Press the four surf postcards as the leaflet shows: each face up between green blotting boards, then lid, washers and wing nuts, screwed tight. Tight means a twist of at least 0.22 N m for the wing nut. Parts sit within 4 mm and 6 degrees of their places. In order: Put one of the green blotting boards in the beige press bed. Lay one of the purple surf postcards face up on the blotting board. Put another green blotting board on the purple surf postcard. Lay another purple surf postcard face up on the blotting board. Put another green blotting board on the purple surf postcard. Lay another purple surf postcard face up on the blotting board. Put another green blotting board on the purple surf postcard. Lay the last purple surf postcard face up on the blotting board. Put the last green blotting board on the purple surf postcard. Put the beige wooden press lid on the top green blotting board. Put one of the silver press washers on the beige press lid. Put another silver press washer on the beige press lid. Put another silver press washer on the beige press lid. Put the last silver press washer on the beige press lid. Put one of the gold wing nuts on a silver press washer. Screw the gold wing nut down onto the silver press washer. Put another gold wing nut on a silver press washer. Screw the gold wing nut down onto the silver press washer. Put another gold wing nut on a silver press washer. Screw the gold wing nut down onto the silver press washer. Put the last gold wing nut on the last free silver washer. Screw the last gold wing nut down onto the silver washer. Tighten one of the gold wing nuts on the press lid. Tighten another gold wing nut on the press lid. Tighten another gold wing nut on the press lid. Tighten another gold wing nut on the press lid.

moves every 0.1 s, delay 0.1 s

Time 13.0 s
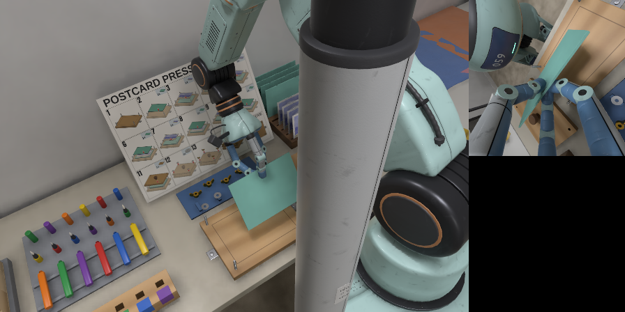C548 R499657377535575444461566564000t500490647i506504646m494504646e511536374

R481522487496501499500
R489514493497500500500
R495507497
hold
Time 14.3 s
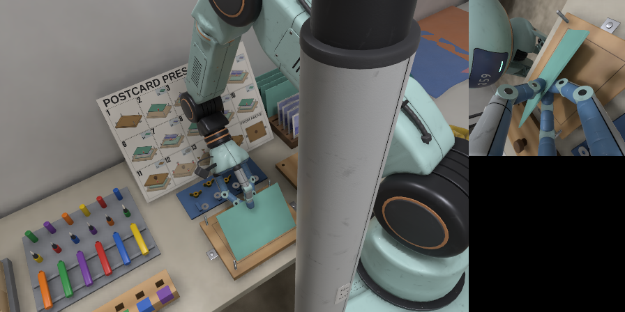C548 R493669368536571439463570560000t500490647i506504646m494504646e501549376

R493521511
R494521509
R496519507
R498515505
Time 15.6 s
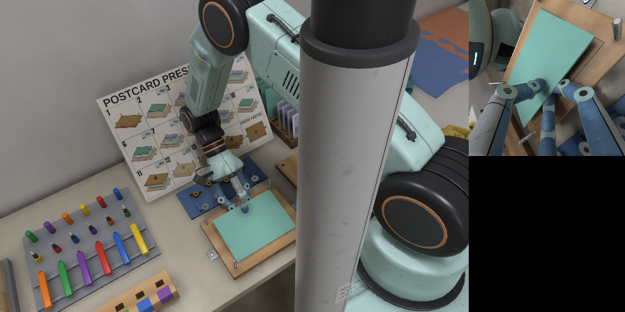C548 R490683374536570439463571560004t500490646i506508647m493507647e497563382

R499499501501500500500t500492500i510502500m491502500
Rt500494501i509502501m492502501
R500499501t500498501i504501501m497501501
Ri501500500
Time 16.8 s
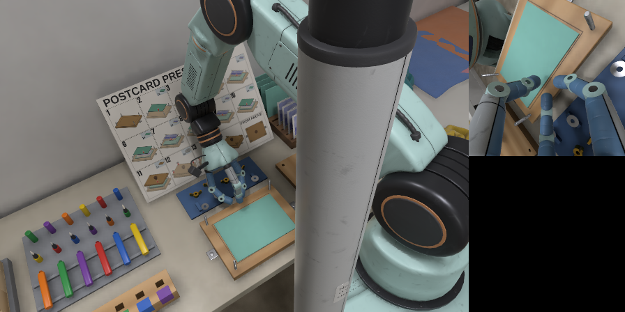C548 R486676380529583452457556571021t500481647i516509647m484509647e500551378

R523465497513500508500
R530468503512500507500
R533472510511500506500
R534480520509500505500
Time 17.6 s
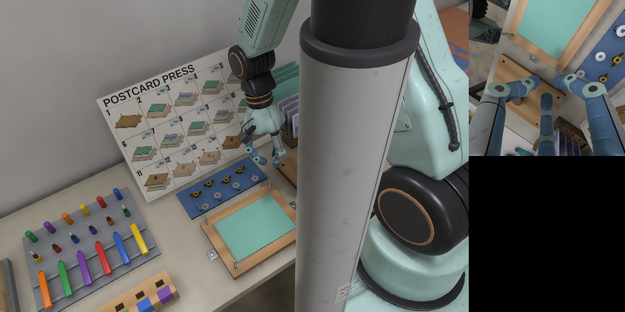C548 R511658394513596476451527583021t500481647i516509647m484509647e525525369

R536494537507500503500
R536494537507499503500
R536494537506499503500
R536494537506500503500
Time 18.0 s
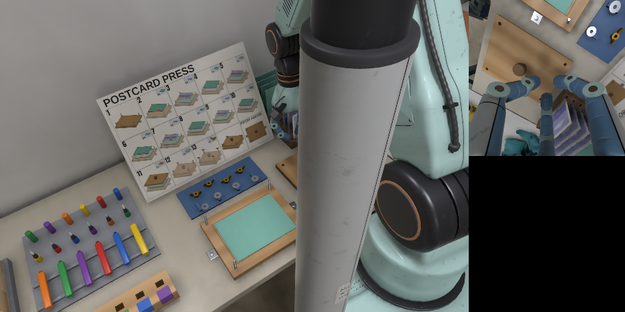C548 R529655412507599487449515585021t500481647i516509647m484509647e538522372

R536494537507500503500
R533496537507500503500
R527499537506500502500
R518504538505500502500
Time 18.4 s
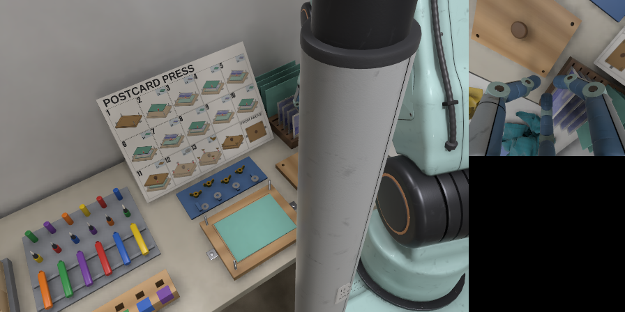C548 R543654428502600496449505586021t500481647i516509647m484509647e547523376

R509508537504500502500
R501513535
R495514530502500500500
R493512522
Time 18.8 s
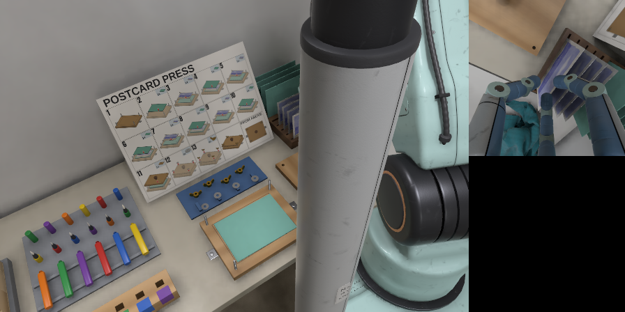C548 R544658443500600499449501586021t500481647i516509647m484509647e548531385

R494508513
R496504506
hold
hold
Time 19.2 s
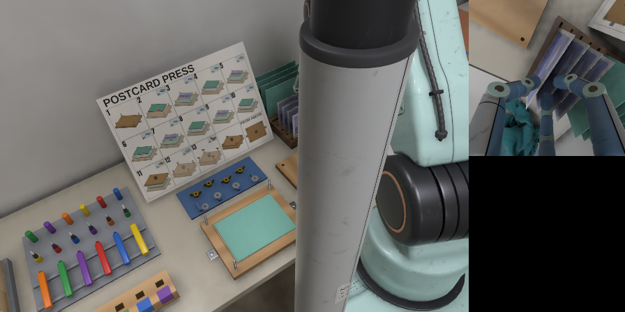C548 R543660447501600500448500586021t500481647i516509647m484509647e547534387

hold
R500504500t500503499i497498499m504498499
R500509499t500507497i493496497m508495496
R500512499t500503499i497498499m504498499
R500512499t500499501i501501501m499501501
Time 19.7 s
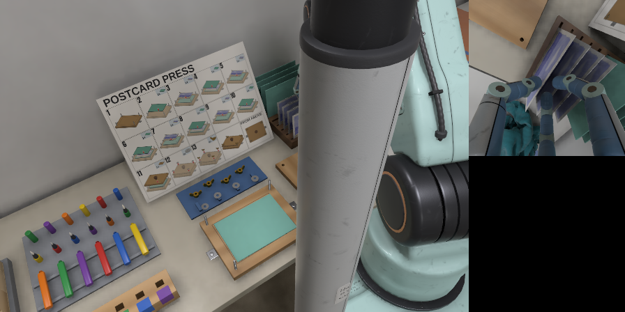C548 R543663446501600500449500586012t500486645i512507645m489506645e547536389

R501511499
R501509499i502501501m497502501
R500505499
hold
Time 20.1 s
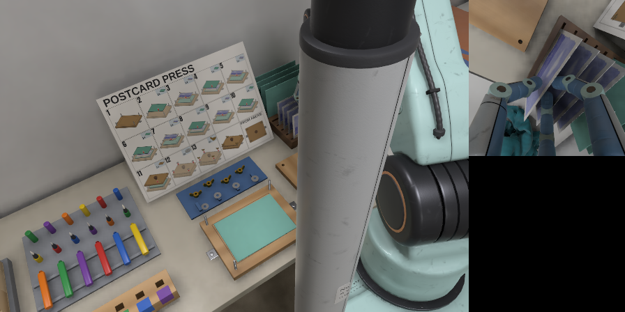C548 R543667446501600500449500586016t500484647i514508646m486508647e547537390

R500500500
hold
Rt500505500i496498501m504498500
Ri496498500
Rt500506500i495498500m504498500
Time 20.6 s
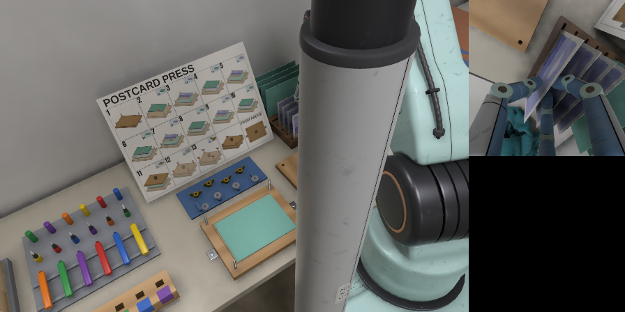C548 R543667446500600500449500586013t500486647i513507647m487508647e547538390

Rt500506500i495497500m505497500
Rt500505500i496497500
Rt500502500i495497500m505497500
Rt500500499i495497499m505497499
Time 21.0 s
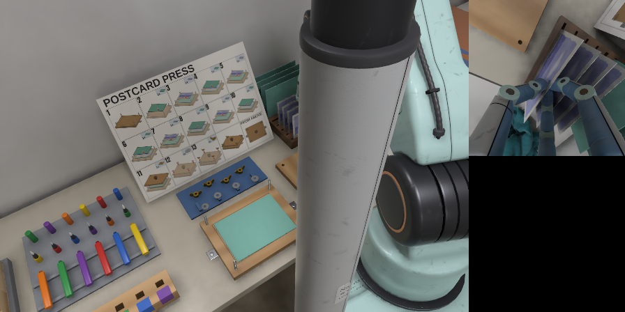C548 R543667446501600500449500586003t500491648i509505648m491506647e547538390

Rt500505497i495497497m504497497
Rt500510496i491494494m508495494
Rt500513494i487492491m513492491
R500499500i487491491m513491491
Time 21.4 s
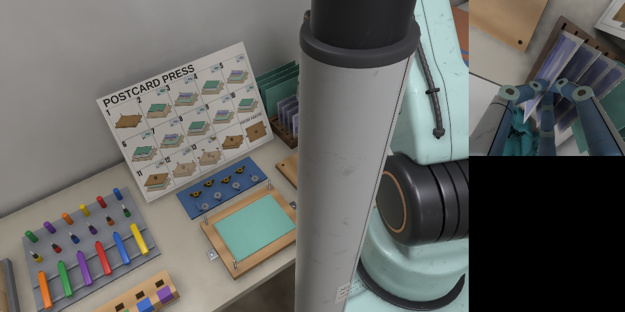C548 R543667446501600500449500586000t500492647i506505647m493505646e547538390

R500494501t500512493m513491491
R500488501i487491491
R500480500
R500476498
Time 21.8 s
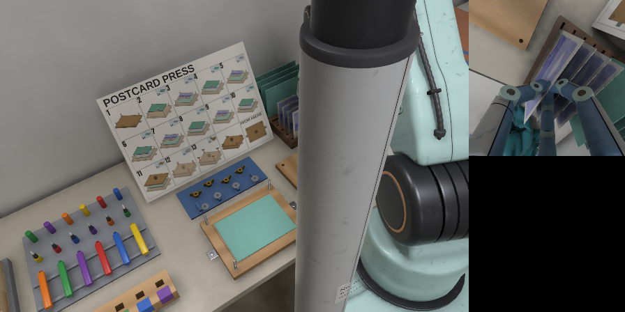C548 R543664446501600500448500586000t500493647i506505647m494505646e547536389

R504477492498500499500
R510481484495500498500
R514484474492500496500
R514486466489500494500
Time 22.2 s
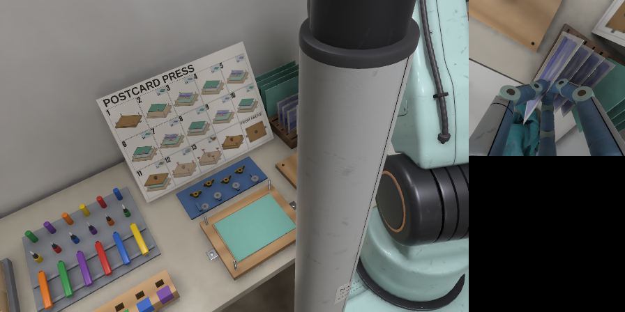C548 R547653439504600494449507585000t500493647i506505647m494505646e548529382

R503490462488500493500
R489496461489500493500
R475501462490500493500
R466504463490500494500
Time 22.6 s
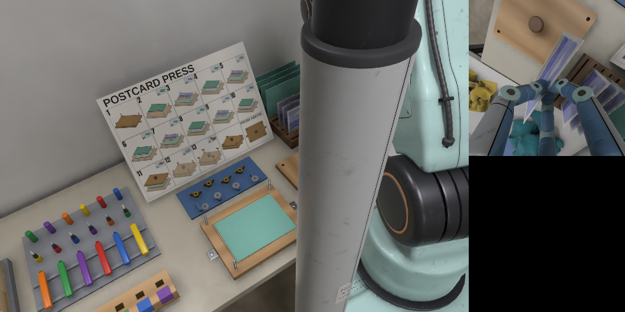C548 R545651424512597481450523584000t500493647i506505647m494505646e546526379

R462506464490500494500
R462506463489500494500
R462506463489500495500
R462505463490500495500
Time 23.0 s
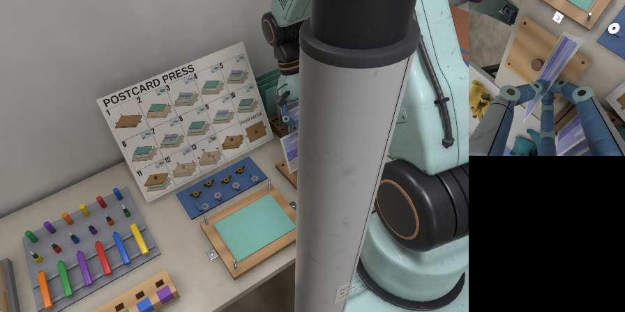C548 R529653408521592467453539579000t500493647i506505647m494505646e535527378

R462505463490501495500
R461506463490501495500
R462506465490500495500
R463507465490500495500
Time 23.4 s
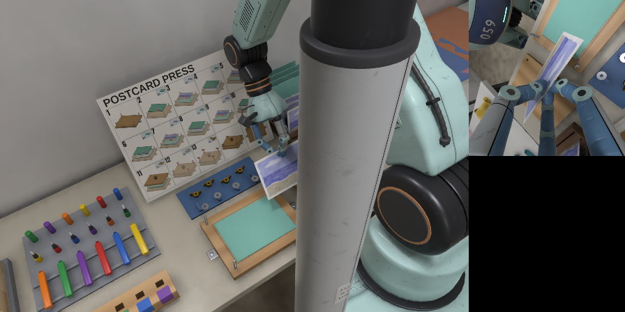C548 R512655392528584454457554572000t500493647i506505647m494505646e523531377

R464512467491501495500
R465517470492501496500
R469522476493500497500
R474525481494500497500
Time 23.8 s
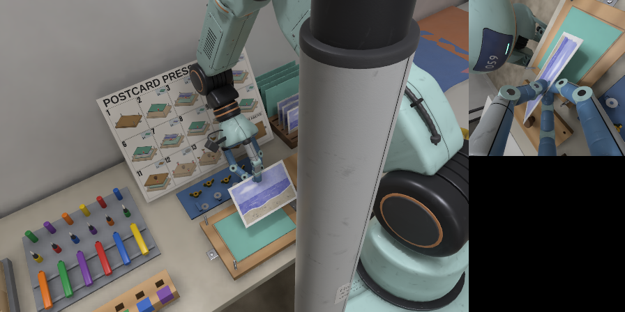C548 R496662376535574443462567564000t500493647i506505647m494505646e506543376

R482520488496501498500
R489513493497501500500
R495506498
hold
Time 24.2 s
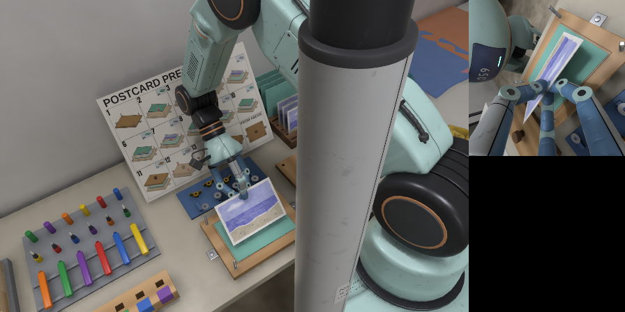C548 R490668373536571440463570561000t500493647i506505647m494505646e501550377

R500501500500500500500
hold
hold
R502502496
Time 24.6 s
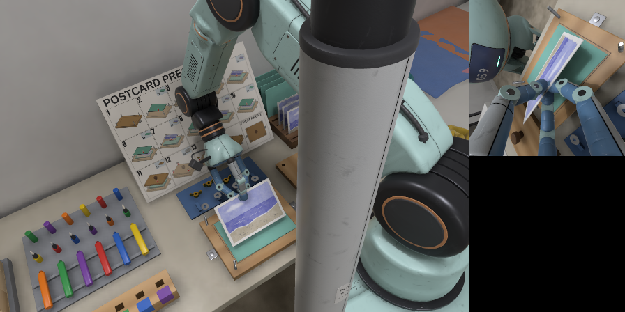C548 R490668373536571440463570561000t500493647i506505647m494505646e500550378

R505505492
R506508490
R505510491
R501514497
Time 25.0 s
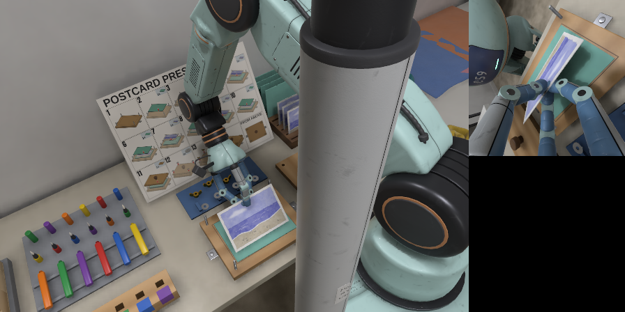C548 R492671369536571440463570561000t500493647i506505647m494505646e500551377

R497517505
R495519509
R495520508
R497517506
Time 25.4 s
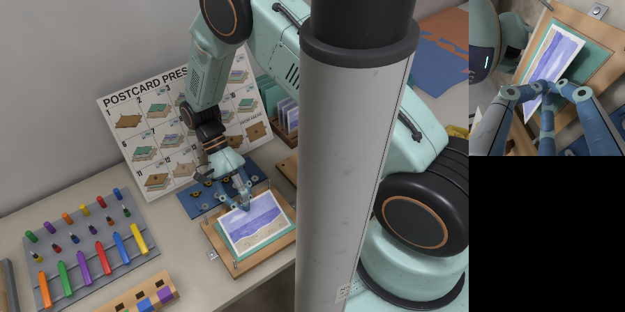C548 R491678371536571439464571561000t500493646i505505647m494505646e498557380

R498512504
R499507502t500509496i491492493m509492494
Rt500506497i494494495m506494496
hold
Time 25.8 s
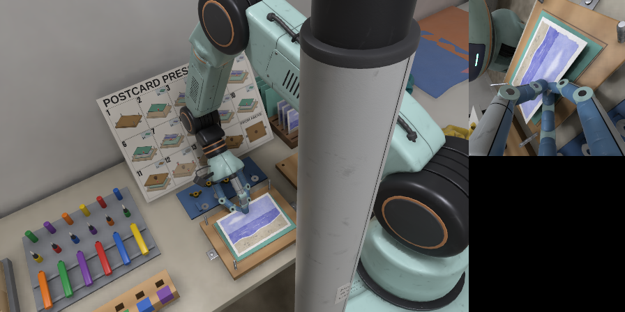C548 R490683373536570439464571560001t500493646i506506647m494507647e497562382

hold
Rt500505498i495494496m505494496
R499499501t500499499i500497498m499497498
Rt500493500i506500499m494500499
Rt500491500i508502500m492502500
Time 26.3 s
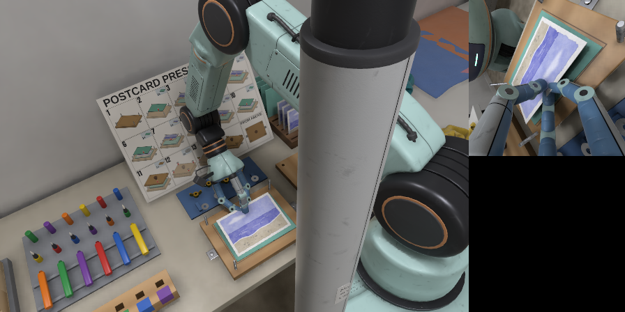C548 R490683373536571439464571561004t500490646i508506646m492506646e497562381

R500500501t500492501i508502501m492502501
R500499501i505502501m495502501
Rt500499500i502501500m499501500
R498499502t500501500
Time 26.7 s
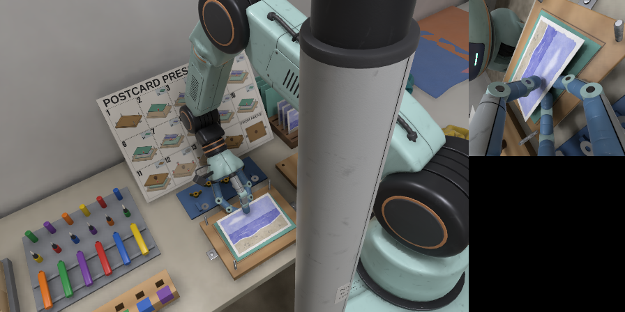C548 R490682373536571440463570561019t500482647i515508647m485509647e497562381

R493499510505500503500m501500500
R489496518510500506500
R492484515512500507500
R498472507512500507500
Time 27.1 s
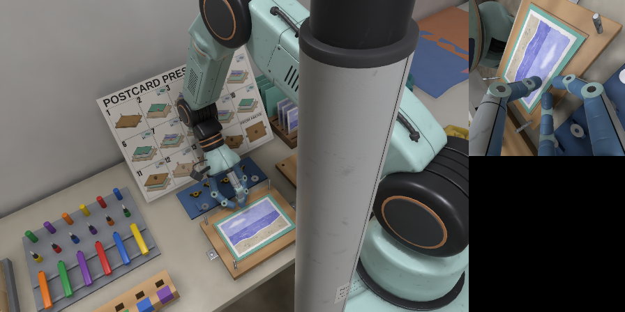C548 R486681379532578447460562567018t500483647i515509647m486509647e498559381

R510466500512500507500
R522466497512500507500
R529467502512500507500
R532471510510500507500
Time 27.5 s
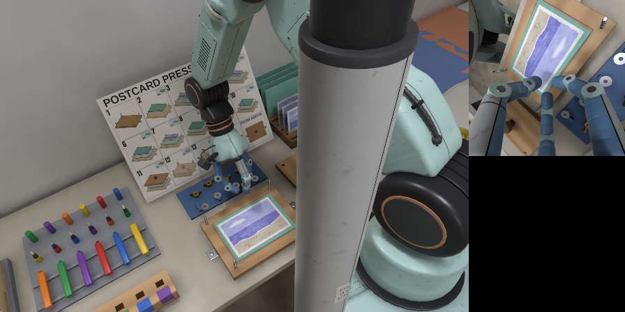C548 R492667379523590462454544577018t500483647i515509647m486509647e507538373

R532478522509500505500
R531485531508500504500
R530489537506499503500
R531491540506499503500
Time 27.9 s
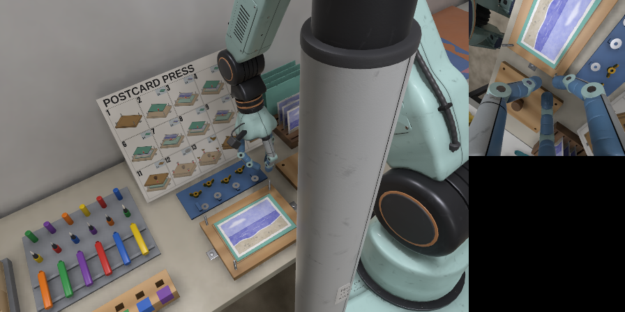C548 R506658390515596474451529582018t500483647i515509647m486509647e522525368

R531492541506500503500
R532492541506500503500
R532491542506500503500
R531491542507500503500
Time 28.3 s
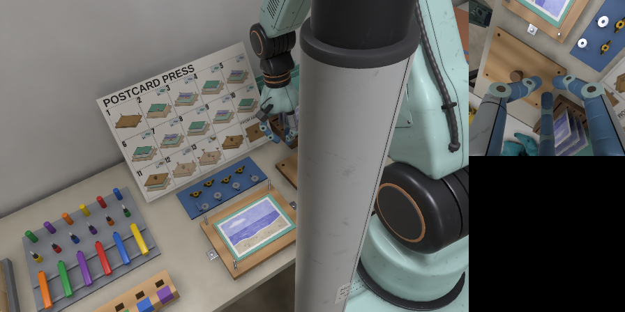C548 R521654410509598484449519584018t500483647i515509647m486509647e534523372

R531492541507500503500
R530492540506500503500
R529492541506500503500
R527493541506500502500
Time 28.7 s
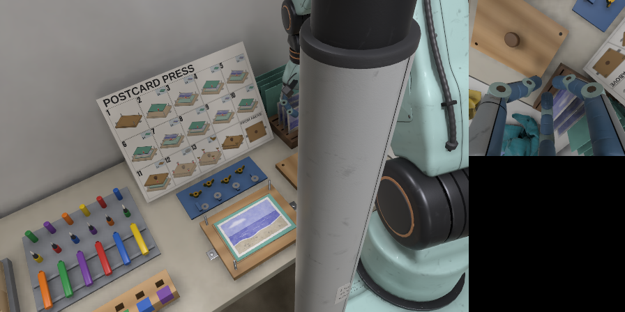C548 R533651426504600492449509585018t500483647i515509647m486509647e541523374

R519496541505500502500
R510500542505500502500
R501503543504500501500
R492506542503500501500
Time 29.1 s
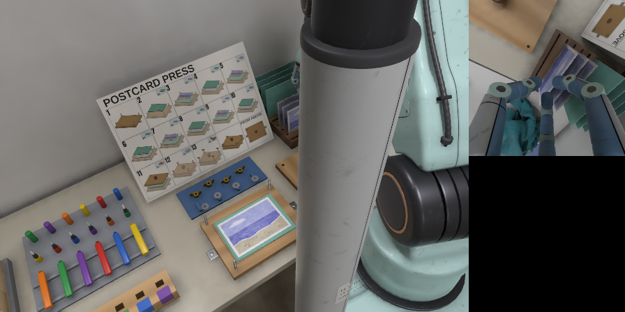C548 R540649444501600498449502586018t500483647i515509647m486509647e546527380

R483509542
R477511542
R476511540
R478510535
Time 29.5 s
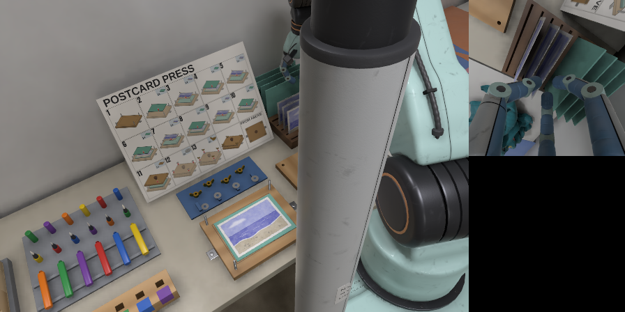C548 R533653463500600500449501586018t500483647i515509647m486509647e543539391

R484508525
R490505514
R495502506
hold
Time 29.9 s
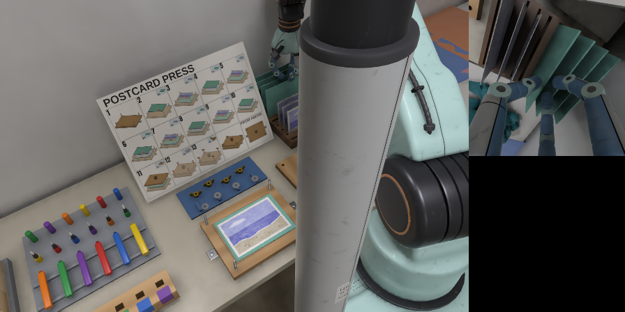C548 R527656473500600500449500586018t500483647i515509647m486509647e540551398

R500500501
hold
R501501500
R501505500
R501510500
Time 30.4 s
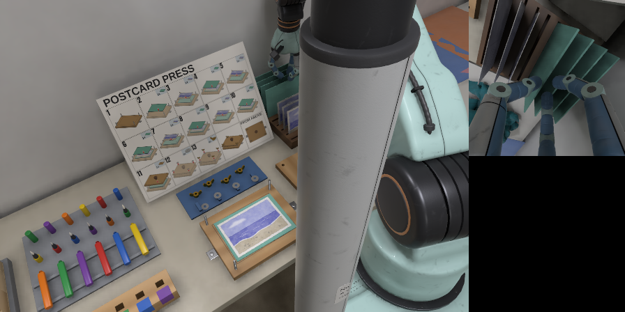C548 R527657473500600500449500586018t500483647i515509647m486509647e540551398

R500513500
R500514499
R501512499
R501509499
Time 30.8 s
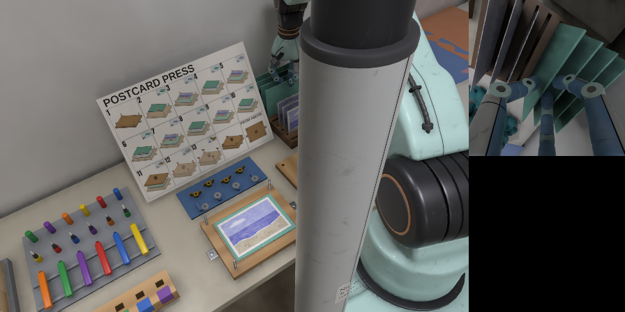C548 R527662473500600500449500586018t500483647i515509647m486509647e540553399

R501506500
R500504500
Ri499501501m499501500
hold
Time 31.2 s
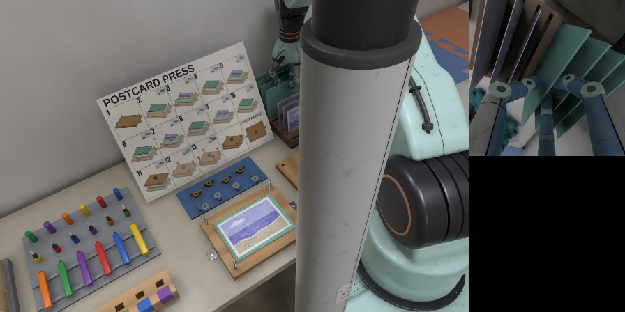C548 R528664472500600501449500586017t500483647i515507647m486507646e540554400

Rt500505500i495499500m504499500
Ri495499500
Rt500506500i494498500m504499500
Rt500505500i495498500m505498500
Rt500501500i495497500
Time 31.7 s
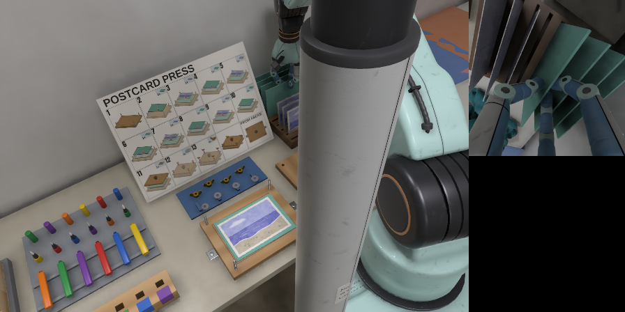C548 R527664472500600500449500586008t500488647i510506647m489506647e540554400

Ri500500499m505498500
Rm506497499
Rt500503499i497498499m502498499
Rt500508497i491494496m505496496
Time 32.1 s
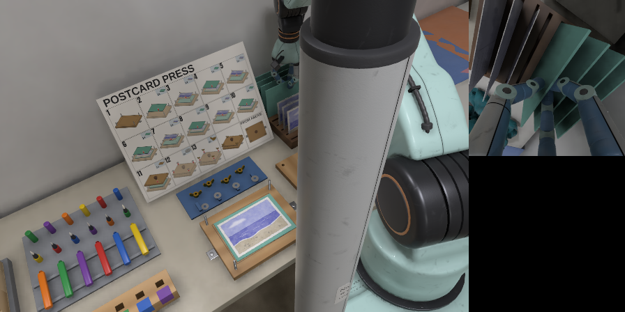C548 R527664472500600500449500586004t500488647i509505647m493505647e540554400

Rt500512495i486492493m509493493
R500499500t500513493i485490491m513491491
R500494501i487491491
R500488501
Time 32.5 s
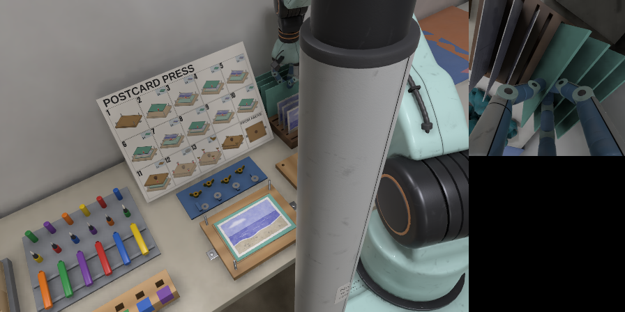C548 R527664472500600500449500586001t500490647i505504647m493505646e540554400

R499480501t500511494
R499472500
R500461500
R501455499
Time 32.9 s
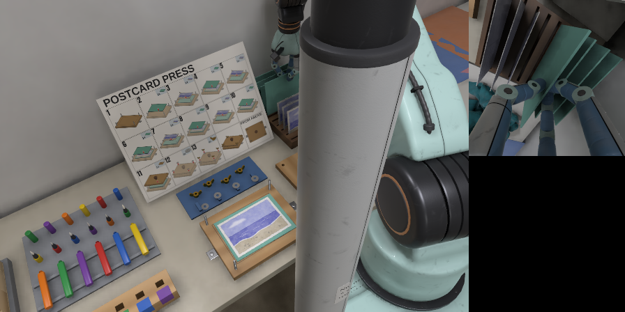C548 R527654473500600500449500586000t500490647i505504646m494504646e540548396

R502457497
R504463494499500499500
R509477485497500499500
R515489475496500498500
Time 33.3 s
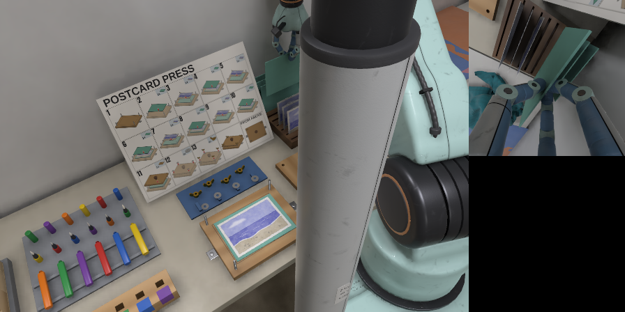C548 R528636471501600500449500586000t500490647i505504646m494504646e542539391

R522496465495500497500
R525499458495500497500
R524500455494500497500
R520501456494500497500
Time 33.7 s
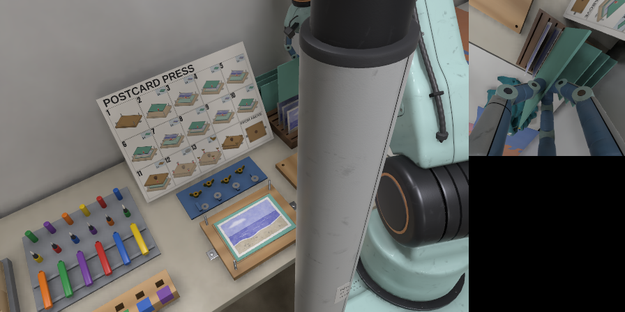C548 R537635457504600495449507586000t500490647i505504646m494504646e545531384

R513503457493500496500
R506505458492500495500
R497507458492500495500
R489508459492500495500
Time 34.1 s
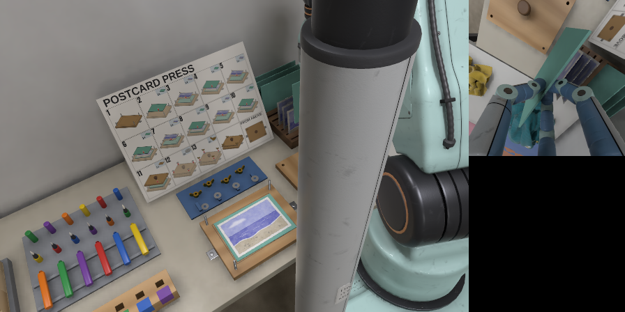C548 R543636435510598484450519584000t500490647i505504646m494504646e545523375

R480509460491500495500
R474511461491500495500
R469512461490500495500
R467512462490500495500
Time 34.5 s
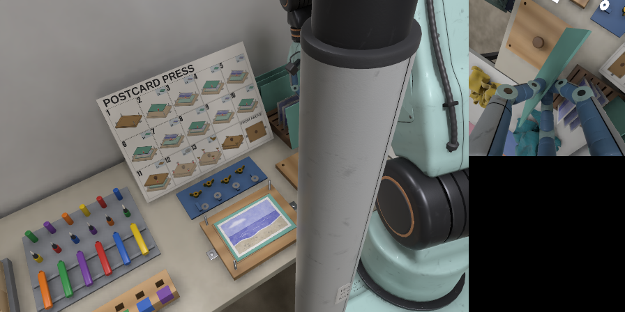C548 R535640420516595474451531582000t500490647i505504646m494504646e540522373

R466513462491500495500
R466513461491500495500
R467513460490500495500
R467512462490501495500
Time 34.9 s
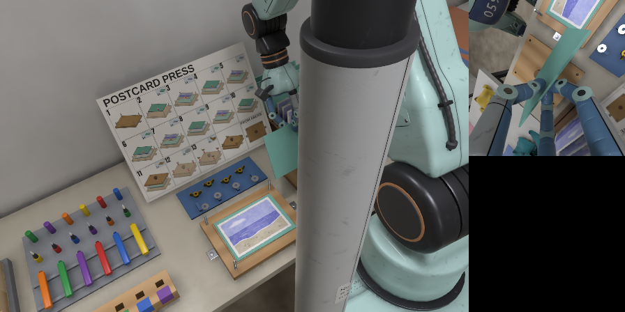C548 R519646400525588460455547575000t500490647i505504646m494504646e527527373

R466513462491501495500
R466514462491500495500
R467517465491500495500
R467522469491501496500
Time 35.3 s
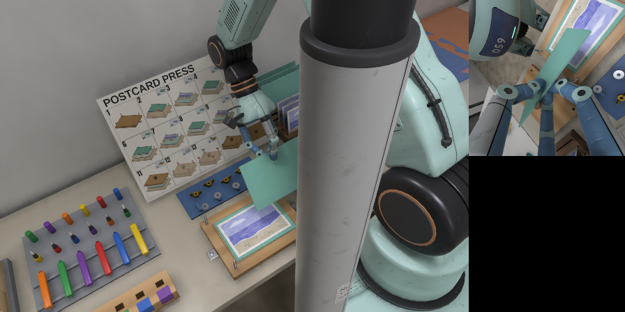C548 R506651385531581450459559569000t500490647i505504646m494504646e518531374

R470525475493501497500
R475526480494500497500
R482521488496500498500
R489514494
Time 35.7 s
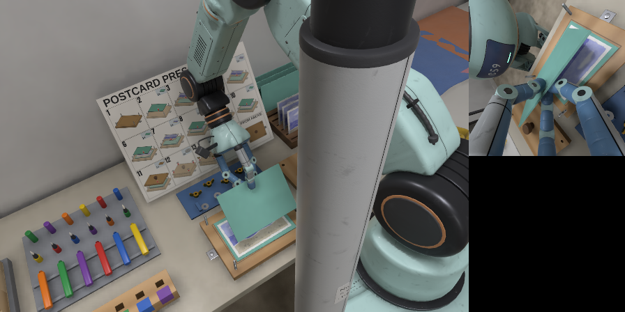C548 R493662373537572441463570562000t500490647i505504646m494504646e503546376

R495506497499501501500
R499502499
hold
hold
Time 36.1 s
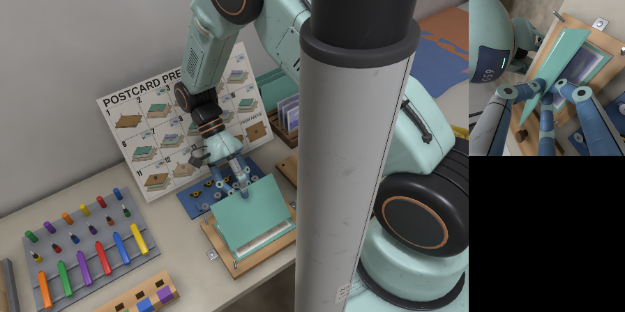C548 R491665372536571440463570561000t500490647i505504646m494504646e502547376

R503502496
R505504492499499501500
R507506490
R506508491
